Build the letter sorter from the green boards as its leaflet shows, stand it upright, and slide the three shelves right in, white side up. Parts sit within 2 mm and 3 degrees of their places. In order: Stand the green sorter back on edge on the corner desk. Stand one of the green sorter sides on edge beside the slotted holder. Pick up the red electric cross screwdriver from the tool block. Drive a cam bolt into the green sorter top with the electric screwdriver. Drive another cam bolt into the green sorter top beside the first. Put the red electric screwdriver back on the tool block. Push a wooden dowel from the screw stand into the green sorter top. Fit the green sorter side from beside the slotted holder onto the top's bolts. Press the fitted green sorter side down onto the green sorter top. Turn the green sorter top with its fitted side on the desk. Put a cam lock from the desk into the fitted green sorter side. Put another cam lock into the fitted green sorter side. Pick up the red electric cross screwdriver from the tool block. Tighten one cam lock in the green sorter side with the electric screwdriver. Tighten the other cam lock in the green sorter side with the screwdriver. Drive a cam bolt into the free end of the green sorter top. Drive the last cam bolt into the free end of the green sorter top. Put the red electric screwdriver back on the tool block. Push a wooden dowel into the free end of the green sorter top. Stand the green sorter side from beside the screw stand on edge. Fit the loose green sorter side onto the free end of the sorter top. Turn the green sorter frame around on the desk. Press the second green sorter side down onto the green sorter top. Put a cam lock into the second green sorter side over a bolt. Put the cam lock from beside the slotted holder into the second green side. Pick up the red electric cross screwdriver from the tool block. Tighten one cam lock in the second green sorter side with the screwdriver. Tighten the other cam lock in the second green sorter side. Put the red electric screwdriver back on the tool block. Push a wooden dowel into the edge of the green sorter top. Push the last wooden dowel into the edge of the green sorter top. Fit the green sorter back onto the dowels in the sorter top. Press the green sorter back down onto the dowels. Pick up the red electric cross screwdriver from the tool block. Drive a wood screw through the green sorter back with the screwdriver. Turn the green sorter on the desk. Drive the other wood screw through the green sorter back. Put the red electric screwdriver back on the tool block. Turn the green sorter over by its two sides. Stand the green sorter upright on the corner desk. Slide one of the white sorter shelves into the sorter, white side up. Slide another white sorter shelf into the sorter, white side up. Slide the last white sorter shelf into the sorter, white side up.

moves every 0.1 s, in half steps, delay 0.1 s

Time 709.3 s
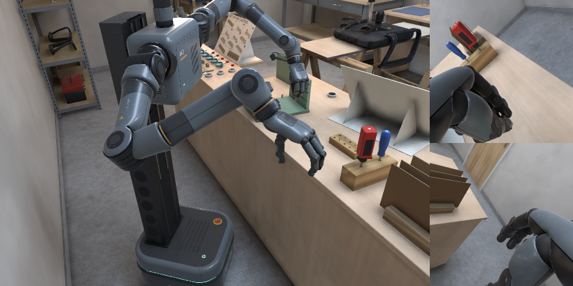C532 R540620412511599493584487447067t517505624i527588625m506588624r484589621e432617429 L578663594500600500474500596000t517461623i524447625m506449624r487458557e511569660

B500500509
B500500522
B500500538
R503498505 L499500504500500498500 B500500551
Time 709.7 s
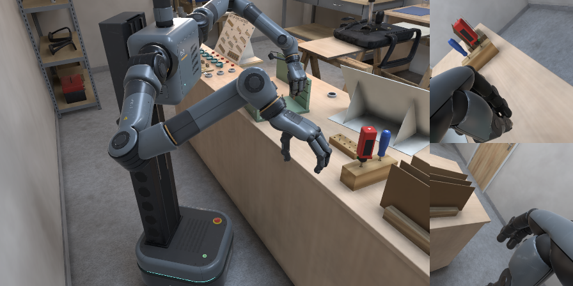C532 R548621418512599494587487452067t517505624i527588625m506588624r484589621e440617429 L575663602499600500468500595000t517461623i524447625m506449624r487458557e505569664

B500500562
L499502504 B500500568
L499500502 B500500572
R500500500 B500500572
